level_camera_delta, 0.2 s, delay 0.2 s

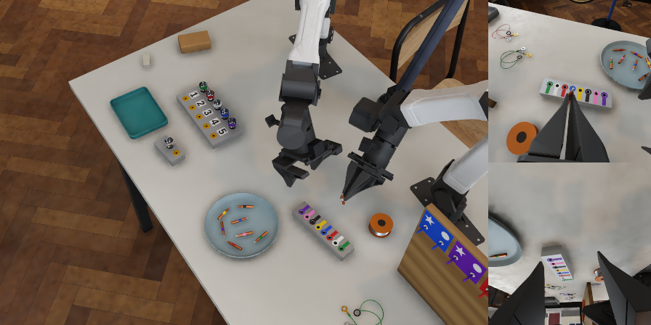R 107 1095 751, 25 89 -38, 76 6 65, 75. L 197 1052 664, -50 58 -65, -71 15 68, 5. Camera 1162, -2 81 58, 100 2 0

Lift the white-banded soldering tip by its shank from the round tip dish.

R499498493499500500495 L499499497499499500495
